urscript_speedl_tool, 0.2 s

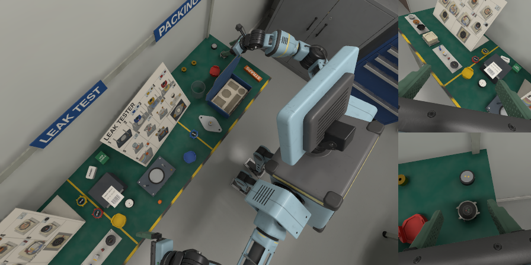R 223 932 744, -50 79 34, 55 -1 83, 75. L -146 691 -225, -79 61 -1, -2 -1 100, 110. Base. Camera 1003, 6 97 25, 100 -6 0

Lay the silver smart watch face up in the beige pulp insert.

speedl(in_tool([-0.039, 0.003, 0.105, 0.17, -0.02, -0.16]), a=5) # right
rq_move(81) # right
speedl(in_tool([0.000, 0.000, 0.000, 0.00, 0.00, 0.00]), a=5) # left
rq_move(0) # left
set_base([0.000, 0.000, 0.00])
